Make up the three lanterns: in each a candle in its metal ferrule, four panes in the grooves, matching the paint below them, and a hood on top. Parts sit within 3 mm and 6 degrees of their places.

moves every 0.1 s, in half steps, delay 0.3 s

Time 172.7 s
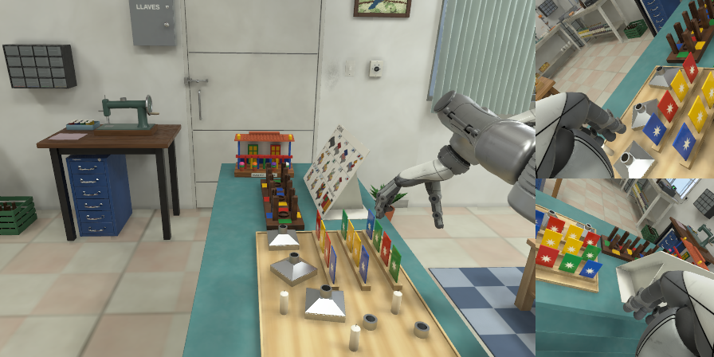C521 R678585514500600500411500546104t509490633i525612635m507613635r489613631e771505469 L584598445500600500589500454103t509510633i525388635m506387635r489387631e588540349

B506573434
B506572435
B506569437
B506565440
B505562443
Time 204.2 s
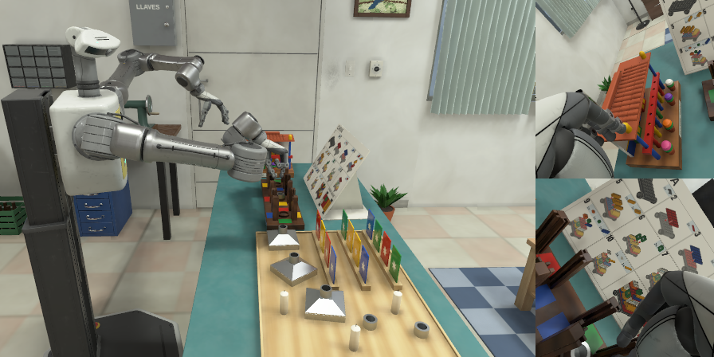C521 R513632600513597478592496539003t516537634i517565635m507547580r489543571e488589512 L444597667500600500418500442103t509510633i525388635m506387635r489387631e349538698

R501478483t500499500i500501500e505482490
R507460462
R518466430t500499500
R522484404
R527496389
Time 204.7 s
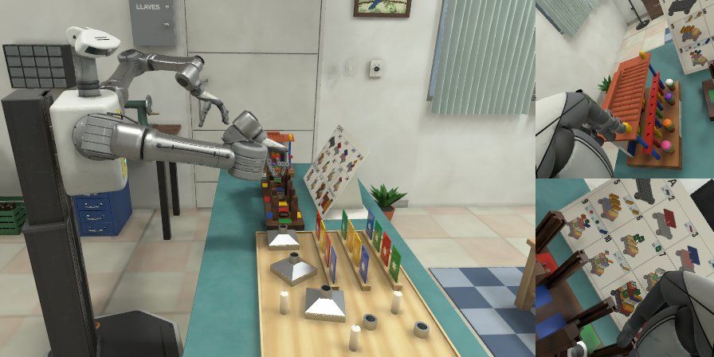C521 R514629599514597478592496539004t516537634i517565635m507547580r489543571e488588511 L444598667500600500418500442103t509510633i525388635m506387635r489387631e349538698

R529500388498502501500e498492398
R528502390498504501500e492488401
R528502390e485492396
R527502389e479492398
R527502389500502500500e474490401
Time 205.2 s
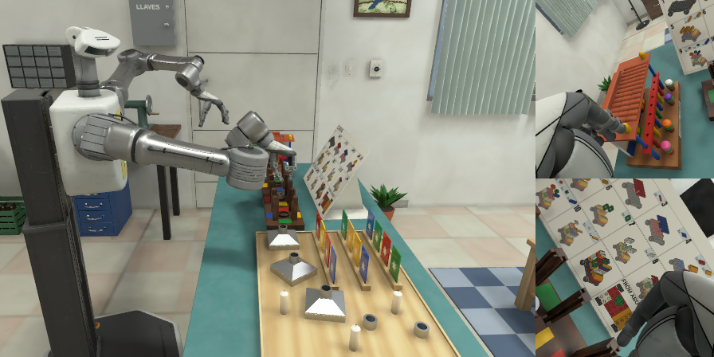C521 R520626573513597478592496538004t516536634i517565635m507547580r489543571e489585488 L444597667500600500418500442103t509510633i525388635m506387635r489387631e349538698

R527502389e470484406
R530502389500502500500e464478405
R528500390500502500500
R528500390
R528500390500502500500
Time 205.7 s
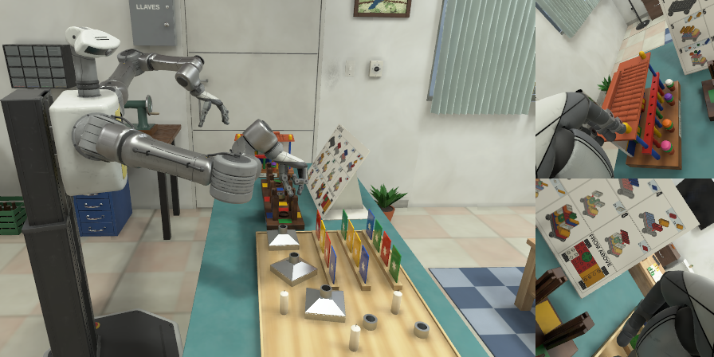C521 R527627545513597478593496537004t516536634i517566635m507547580r489543571e482582460 L444597667500600500418500442103t509510633i525388635m506387635r489387631e348538698

R528502390500504500500
R527502389
R527502391
R527502391500502500500e450464446
R527502391e454462456
